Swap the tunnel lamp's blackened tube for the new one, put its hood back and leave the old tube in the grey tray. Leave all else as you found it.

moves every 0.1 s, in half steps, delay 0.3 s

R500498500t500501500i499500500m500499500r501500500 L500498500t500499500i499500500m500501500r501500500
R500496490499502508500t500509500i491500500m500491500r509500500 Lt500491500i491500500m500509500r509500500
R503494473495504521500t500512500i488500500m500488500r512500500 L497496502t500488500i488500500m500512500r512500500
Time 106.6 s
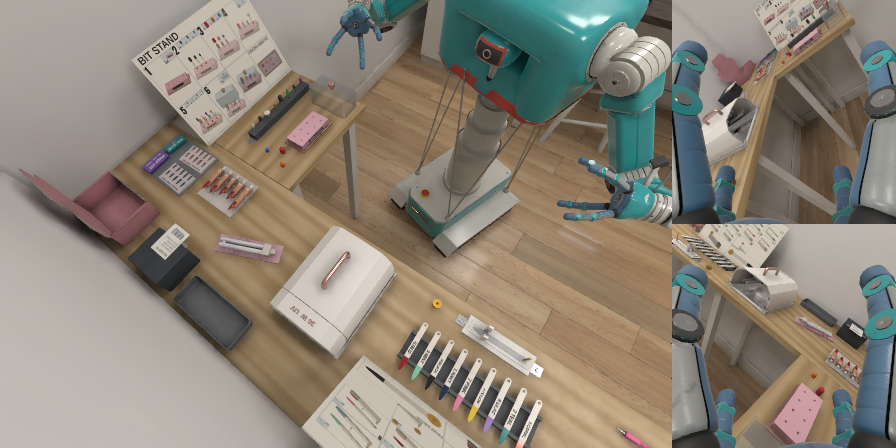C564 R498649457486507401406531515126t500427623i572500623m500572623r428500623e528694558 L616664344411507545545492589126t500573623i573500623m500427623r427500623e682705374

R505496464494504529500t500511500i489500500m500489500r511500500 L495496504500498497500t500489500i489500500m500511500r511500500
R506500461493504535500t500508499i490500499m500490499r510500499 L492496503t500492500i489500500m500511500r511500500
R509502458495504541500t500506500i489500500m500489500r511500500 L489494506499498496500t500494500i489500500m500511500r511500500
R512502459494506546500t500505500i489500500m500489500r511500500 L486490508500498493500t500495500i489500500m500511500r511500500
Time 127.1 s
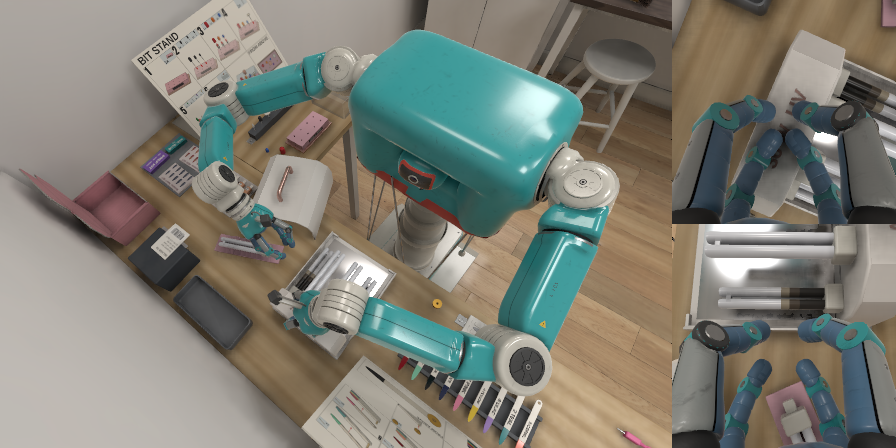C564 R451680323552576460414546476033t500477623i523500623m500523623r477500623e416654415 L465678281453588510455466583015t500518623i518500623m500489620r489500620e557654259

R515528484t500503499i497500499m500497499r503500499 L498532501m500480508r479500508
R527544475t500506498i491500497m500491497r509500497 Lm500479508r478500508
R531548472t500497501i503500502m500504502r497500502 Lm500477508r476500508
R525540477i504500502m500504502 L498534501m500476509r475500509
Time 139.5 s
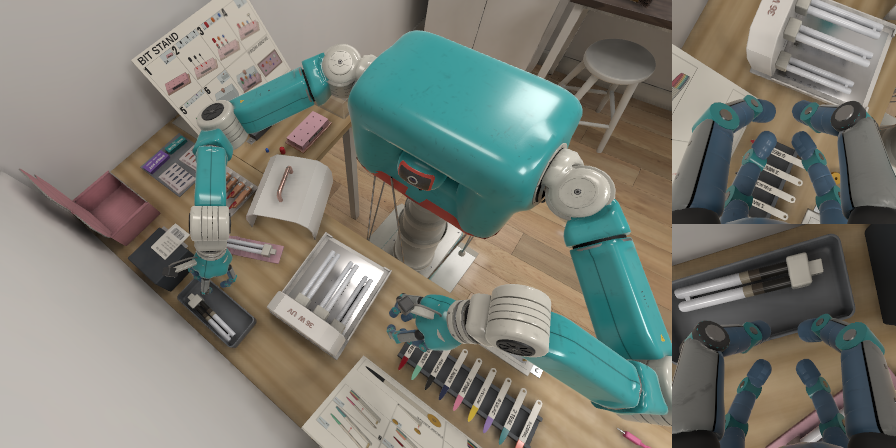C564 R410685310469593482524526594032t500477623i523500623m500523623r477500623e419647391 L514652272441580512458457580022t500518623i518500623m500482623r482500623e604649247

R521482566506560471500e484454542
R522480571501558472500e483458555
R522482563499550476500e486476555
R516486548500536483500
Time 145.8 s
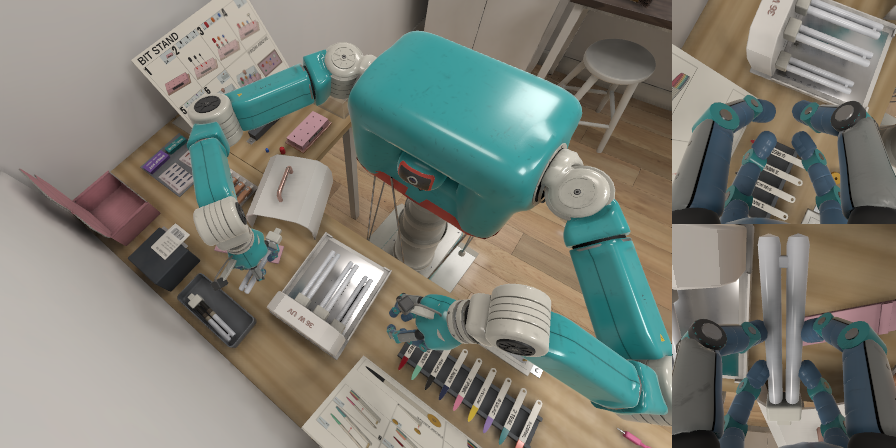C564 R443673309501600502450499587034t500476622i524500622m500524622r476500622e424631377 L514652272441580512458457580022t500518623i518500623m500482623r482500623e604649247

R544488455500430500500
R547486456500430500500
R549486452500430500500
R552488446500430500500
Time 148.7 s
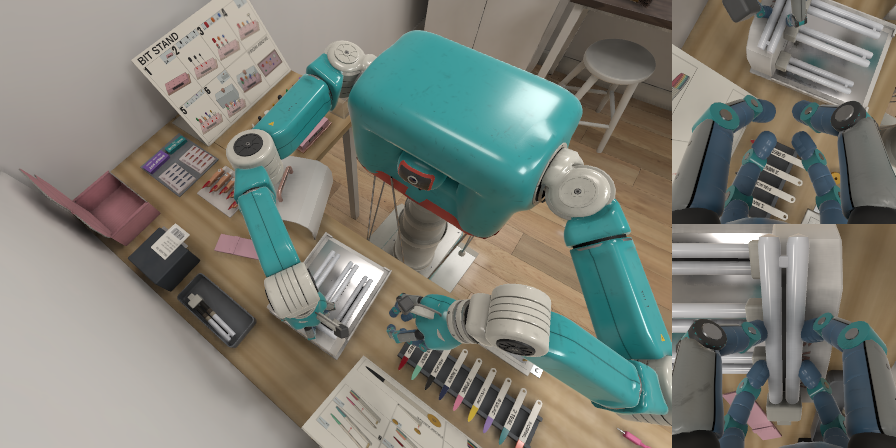C564 R469679283497600502402498482034t500476622i524500622m500524622r476500622e448631351 L514652272441580512458457580022t500518623i518500623m500482623r482500623e604649247

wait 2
Rt500519491i473499486m501474487r526499487
Rt500507497i489500496m500489496r511500496
Rt500499500i501500500m500501500r499500500
Rt500498500i502500500m500502500r498500500
Rt500498500i503500500m500503500r498500500
Rt500497500i503500500m500503500r497500500
R501498502t500494500i506500500m500506500r494500500
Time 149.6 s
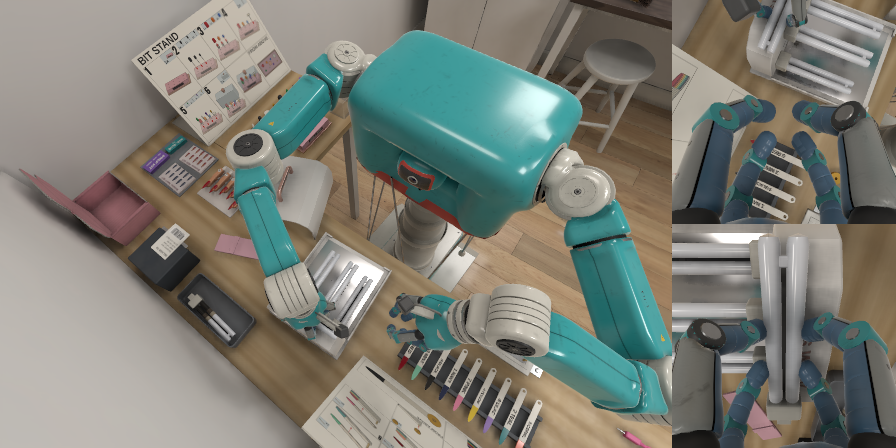C564 R469679283497600502402498482039t500474623i526500623m500526622r474500623e448631351 L514652272441580512458457580022t500518623i518500623m500482623r482500623e604649247

Rt500493500i507500500m500507500r493500500
Rt500496500i507500500r496500500
Rm500503500
Ri504500500m500500501
hold
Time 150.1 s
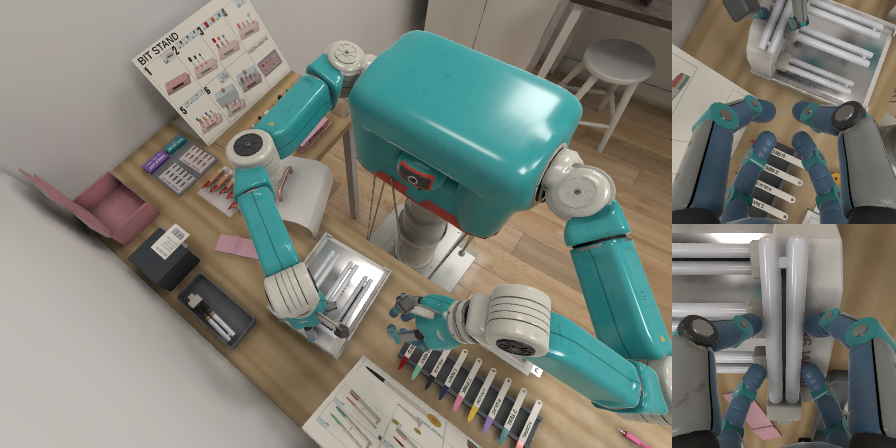C564 R469679283497600502402498482051t500467623i531500623m500532622r468500623e448631351 L514652272441580512458457580022t500518623i518500623m500482623r482500623e604649247

R501496502
R503486500i499500500
R503472500i497500500
R506456508498506497500
R509448518494516495500
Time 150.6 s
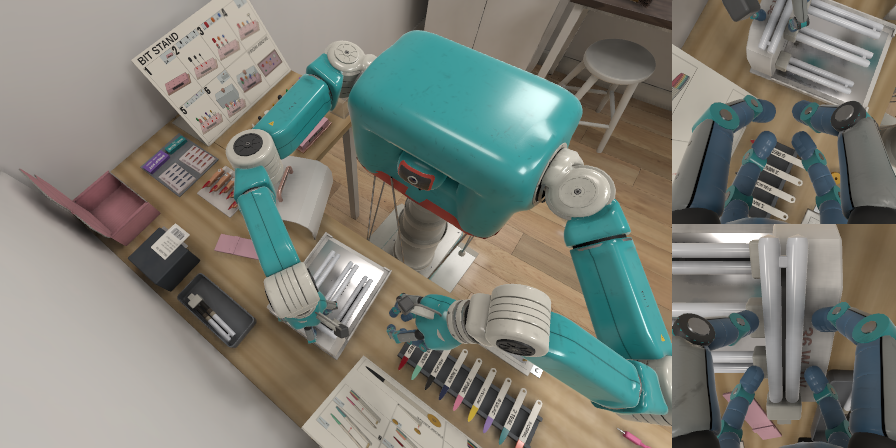C564 R469678283497600502402498482053t500467623i536500623m500533623r467500623e448631351 L514652272441580512458457580022t500518623i518500623m500482623r482500623e604649247

R509458523487534489500
R508472521481552484500
R509482523476562481500
R511486524473564483500
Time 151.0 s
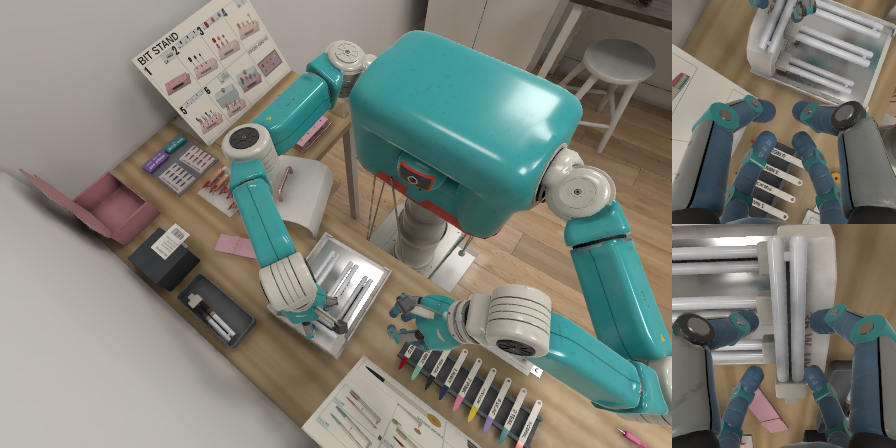C564 R470669286501600497400501496053t500467623i533500623m500533623r467500623e444627354 L514652272441580512458457580022t500518623i518500623m500482623r482500623e604649247

R511488524471564487500
R511490524470562490500
R511490524471562494500
R513490525470564497500
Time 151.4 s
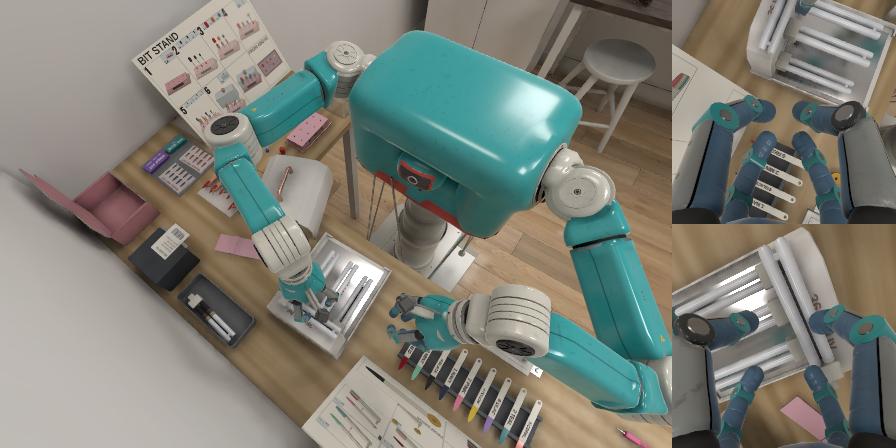C564 R472666290507597477407515535053t500467623i533500623m500533623r467500623e433630365 L514652272441580512458457580022t500518623i518500623m500482623r482500623e604649247

R515490524468564501500e495506506
R513492525469562505500e504500495
R513490525472560509500e516494478
R515488524476556511500e528486467
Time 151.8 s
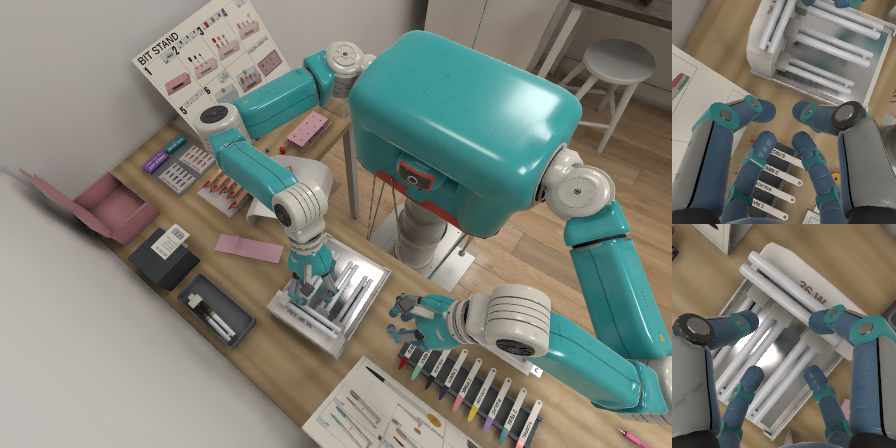C564 R475664295491587452437532571053t500467623i533500623m500533623r467500623e429630370 L514652272441580512458457580022t500518623i518500623m500482623r482500623e604649247

R513492521482544509500
R509490516488528507500e523478478
R504498509495514504500e513486488
hold
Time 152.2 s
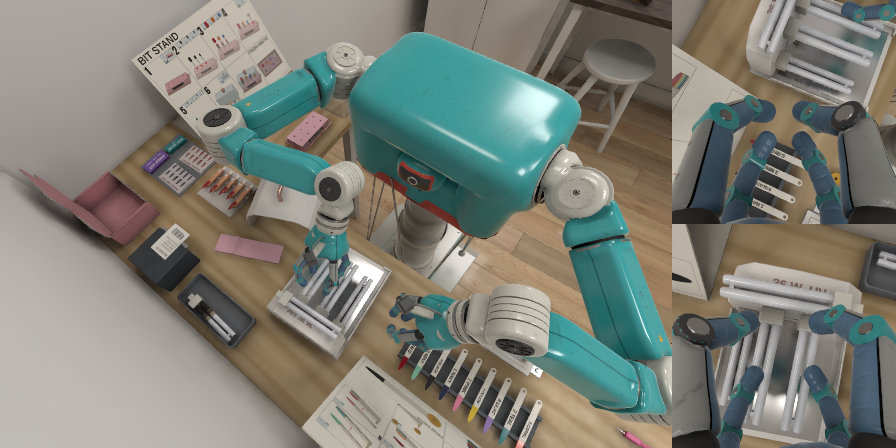C564 R476662299467577446463542583053t500467623i533500623m500533623r467500623e433628364 L514651272441580512458457580022t500518623i518500623m500482623r482500623e604649247

hold
hold
R498504497t500507500i493500500m500492499r507500500
R494512492t500511500i489500500m500489499r511500500
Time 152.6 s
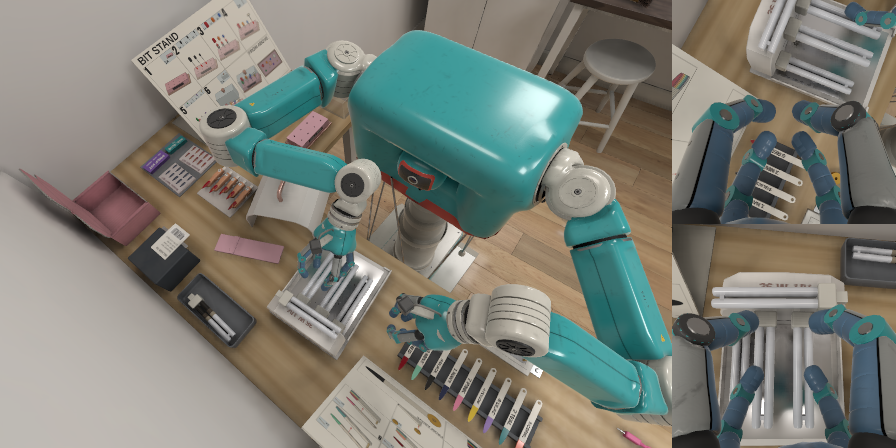C564 R477662300460574446470545584053t500467623i533500623m500533623r467500623e435626363 L514652272441580512458457580022t500518623i518500623m500482623r482500623e604649247

R489524481501500502500t500509500i492500500m500492499r508500500
R483534473t500506498i491500497m500490497r510500497
R480538470t500502500i498500500m500498500r502500500
R483536473t500505498i492500497m500493497r508500497
R487528479t500513495i482500492m500483492r518500492
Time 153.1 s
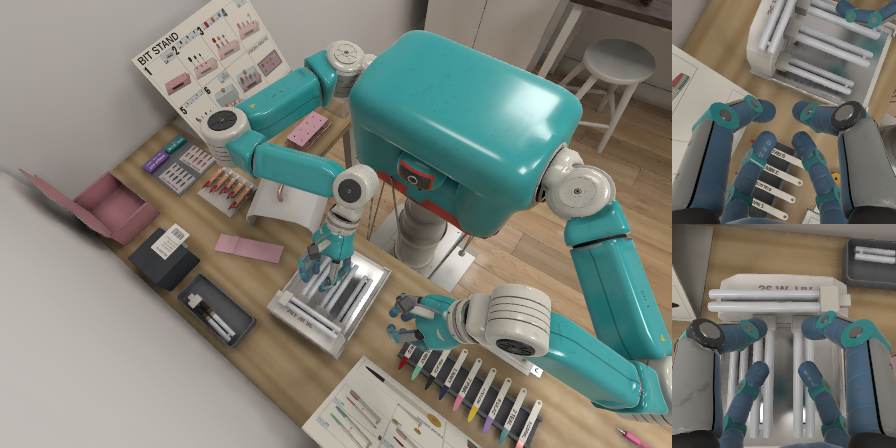C564 R475666297460574447470544584034t500476623i524500623m500524623r476500623e435629363 L514652272441580512458457580022t500518623i518500623m500482623r482500623e604649247

R490520483500500503500t500501500i499500500m500499500r501500500
R491518487t500506498i491500497m500490497r510500496
R491516487t500493504i510500506m500510506r490500506
R492514489r492500504
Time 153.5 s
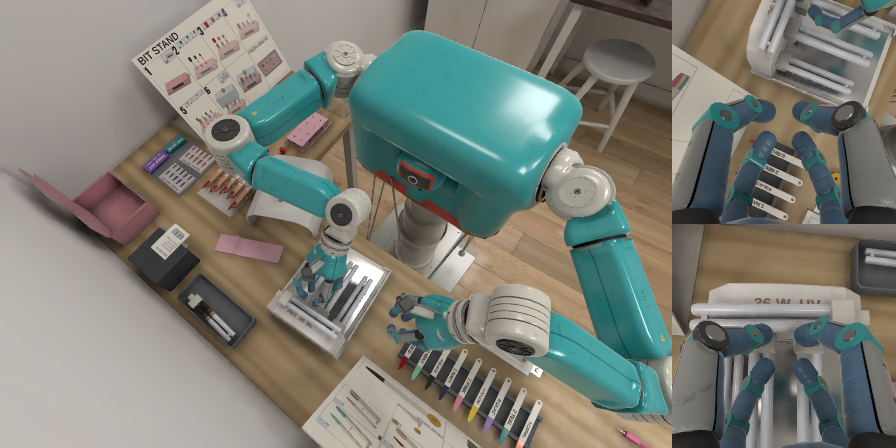C564 R471673291459574447470544585014t500485620i513500618m500513618r488500618e435633362 L514652272441580512458457580022t500518623i518500623m500482623r482500623e604649247

R494510492m500509504
R498504497i504500501
hold
hold
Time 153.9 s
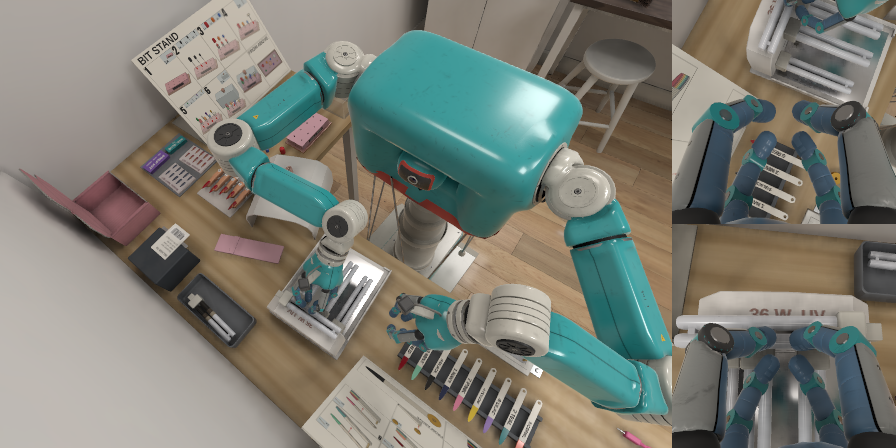C564 R469678288459574447469544585025t500480623i519500623m500519623r482500623e435635362 L514652272441580512458457580022t500518623i518500623m500482623r482500623e604649247

R500500500t500505500i496500500m500496500r504500500
R500504500i495500500m500495500r505500500
Rt500505500m500495500r505500500
Rt500500499i495500500m500494500r505500500
Ri499500500m500495500r505500500
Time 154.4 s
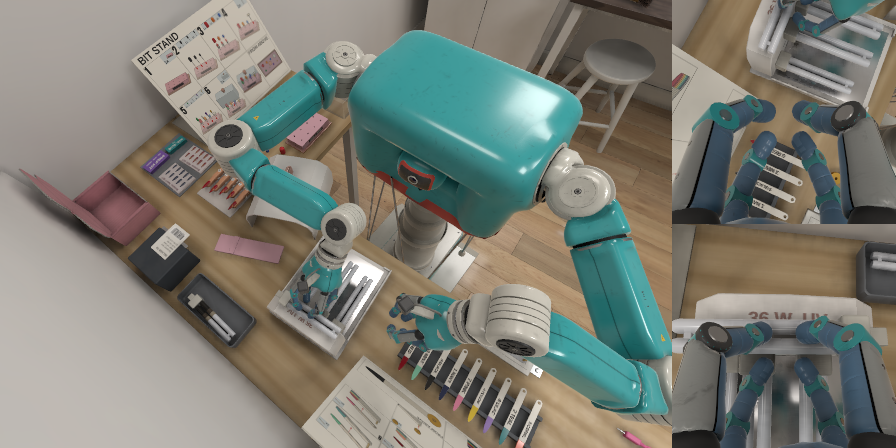C564 R468679288459574447469544584024t500482623i519500623m500519623r481500623e435636362 L514652272441580512458457580022t500518623i518500623m500482623r482500623e604649247

Rt500499500m500494500r505500500
Ri501500500m500499500r506500500
Rt500503499i494500498m500495498r504500498
Rt500509495i485500493m500487492r512500493
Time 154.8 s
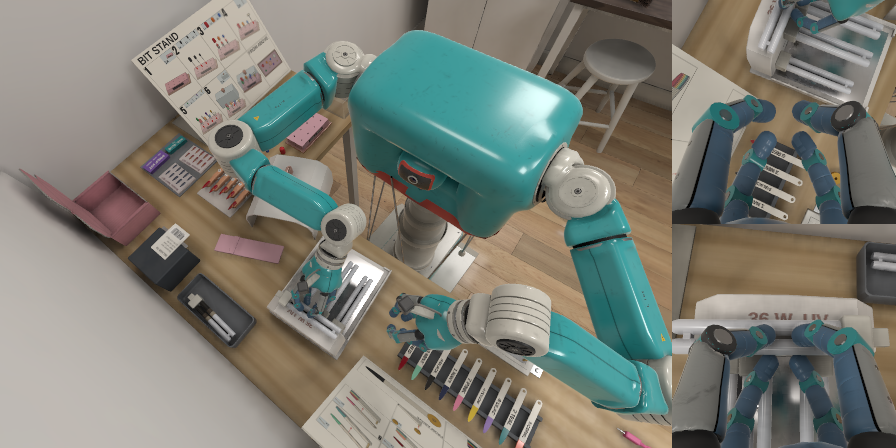C564 R468679288459574447469544584019t500481623i517500624m500514624r486500624e435636362 L514652272441580512458457580022t500518623i518500623m500482623r482500623e604649247

Rt500515492i477500487m500479487r519500487
Rt500515492i476500486m500478486r521500486
Rm500481488r518500488
R500500500t500512494i479500489m501482489r517500490
Rt500513493i478500488m501481488r518500489
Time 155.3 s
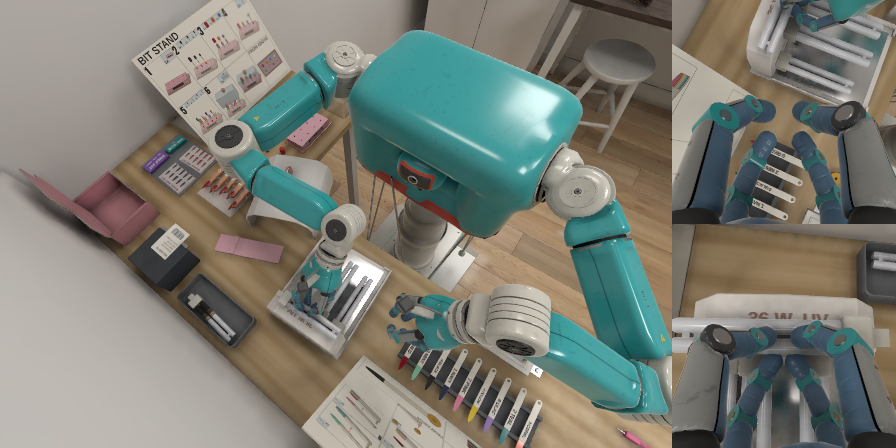C564 R468679288459574447469544584013t500484622i515500622m500510622r490500622e435636362 L514652272441580512458457580022t500518623i518500623m500482623r482500623e604649247

R500498500m501481488
R500484500
R499468506500496500500
R495462521502482499500t500508497i484499492m501487493r512499493
R491466539503464498500i484499492m501487493r512499493
R487478549504444499500i484499492m501487492r512499493
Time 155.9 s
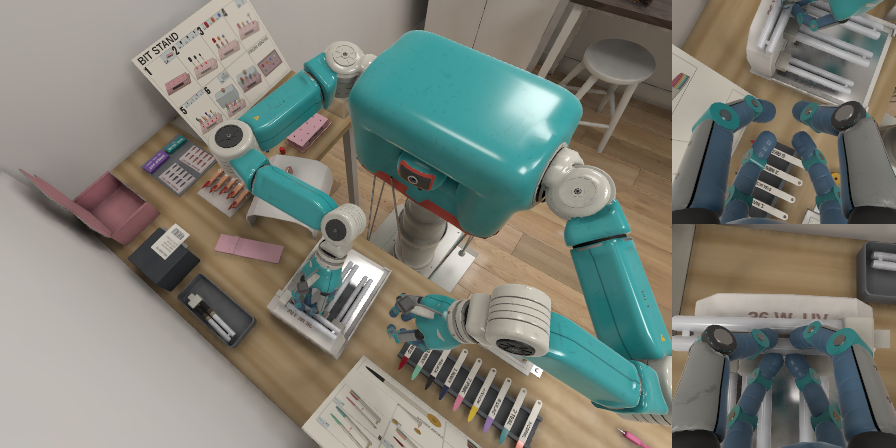C564 R468677288459574447469544584012t500485621i515500622m500510622r490500622e434634363 L514652272441580512458457580022t500518623i518500623m500482623r482500623e604649247

R484490556506432498500t500509496i482499491m502486492r513499492
R486498555506426498500t500510494i480499489m502484490r515499490
R486498552506424498500t500511493i478499487m502482488r517499488 L500498503
R487496549507424500500t500512493i478499486m502481487r519499487 L488500504
